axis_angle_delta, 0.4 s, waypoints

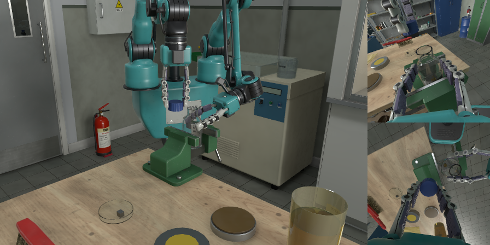R 573 -213 239, 1 -1 -100, 18 98 -1, 43. L 529 -132 145, 14 -93 -34, -99 -14 0, 64. Camera 1457 -537 505, -88 35 -34, 37 93 1

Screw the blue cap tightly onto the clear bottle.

right position: -4.1 7.2 -1.0; rotation: 0.02 0.01 1.00 19.0; gripper: 3.3
left position: 0.0 0.0 0.0; rotation: 0.58 0.37 0.73 0.4; gripper: 5.4
